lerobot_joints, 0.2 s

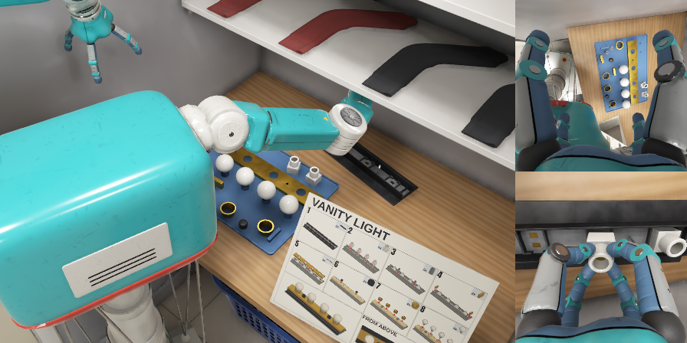R joints -18 65 28 57 74 -87 -11, 168 -774 72, 7 11 -99, 81 -59 -1, 21, tips 0 -18 123, 17 0 123, 0 17 123, -17 0 123. L joints 155 22 -92 88 136 -67 -122, 273 -140 510, 32 -19 -93, 78 -50 37, 126, tips 0 73 123, 73 0 123, 0 -73 123, -73 0 123. Torso joints 557. Base. Camera -698 70 1157, 58 -36 -73, -51 -86 2
{"right_j1.pos": -18.4, "right_j2.pos": 65.5, "right_j3.pos": 27.9, "right_j4.pos": 57.4, "right_j5.pos": 73.7, "right_j6.pos": -86.9, "right_j7.pos": -11.1, "right_grip.pos": 16, "right_thumb_x.pos": 0.0, "right_thumb_y.pos": -17.5, "right_thumb_z.pos": 123.3, "right_index_x.pos": 17.1, "right_index_y.pos": 0.0, "right_index_z.pos": 123.1, "right_middle_x.pos": 0.0, "right_middle_y.pos": 16.7, "right_middle_z.pos": 123.1, "right_ring_x.pos": -17.1, "right_ring_y.pos": 0.0, "right_ring_z.pos": 123.1, "left_j1.pos": 154.5, "left_j2.pos": 22.0, "left_j3.pos": -92.0, "left_j4.pos": 87.5, "left_j5.pos": 136.2, "left_j6.pos": -66.8, "left_j7.pos": -121.8, "left_grip.pos": 100, "left_thumb_x.pos": 0.0, "left_thumb_y.pos": 72.7, "left_thumb_z.pos": 123.1, "left_index_x.pos": 72.8, "left_index_y.pos": 0.0, "left_index_z.pos": 123.1, "left_middle_x.pos": 0.0, "left_middle_y.pos": -72.8, "left_middle_z.pos": 123.1, "left_ring_x.pos": -72.8, "left_ring_y.pos": 0.0, "left_ring_z.pos": 123.1, "t1.pos": 556.9, "forward.pos": 0.0, "left.pos": 0.0, "turn_left.pos": 0.0}

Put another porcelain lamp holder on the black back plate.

{"right_j1.pos": -17.7, "right_j2.pos": 65.2, "right_j3.pos": 27.3, "right_j4.pos": 56.6, "right_j5.pos": 73.4, "right_j6.pos": -86.3, "right_j7.pos": -11.5, "right_grip.pos": 5, "right_thumb_x.pos": 0.0, "right_thumb_y.pos": -5.9, "right_thumb_z.pos": 117.9, "right_index_x.pos": 0.1, "right_index_y.pos": 1.0, "right_index_z.pos": 114.1, "right_middle_x.pos": 0.0, "right_middle_y.pos": -0.3, "right_middle_z.pos": 114.1, "right_ring_x.pos": -0.1, "right_ring_y.pos": 1.0, "right_ring_z.pos": 114.1, "left_j1.pos": 154.5, "left_j2.pos": 22.0, "left_j3.pos": -92.0, "left_j4.pos": 87.5, "left_j5.pos": 136.2, "left_j6.pos": -66.9, "left_j7.pos": -121.8, "left_grip.pos": 100, "left_thumb_x.pos": 0.0, "left_thumb_y.pos": 72.7, "left_thumb_z.pos": 123.1, "left_index_x.pos": 72.8, "left_index_y.pos": 0.0, "left_index_z.pos": 123.1, "left_middle_x.pos": 0.0, "left_middle_y.pos": -72.8, "left_middle_z.pos": 123.1, "left_ring_x.pos": -72.8, "left_ring_y.pos": 0.0, "left_ring_z.pos": 123.1, "t1.pos": 557.0, "forward.pos": 0.0, "left.pos": 0.0, "turn_left.pos": 0.0}
